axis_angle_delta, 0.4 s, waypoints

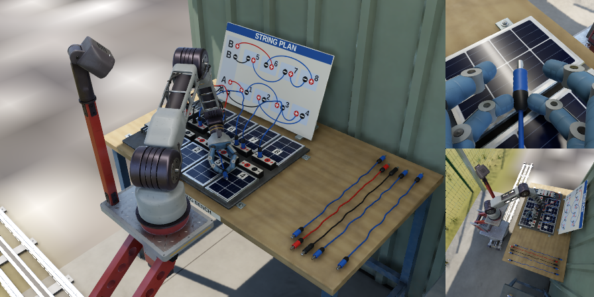R 627 142 62, -45 -68 -58, -83 56 -1, 43, tips 18 -29 147, 18 30 147, -18 15 145, -18 -14 145. Camera -415 -1007 1267, 55 60 -58, 71 -70 -6

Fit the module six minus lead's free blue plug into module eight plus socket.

position: 2.1 -1.6 5.1; rotation: 0.53 -0.85 0.06 19.9; gripper: 4.3; thumb: 0.0 0.0 0.0; index: 0.0 0.0 0.0; middle: 0.0 -1.9 -0.9; ring: 0.0 1.9 -0.9
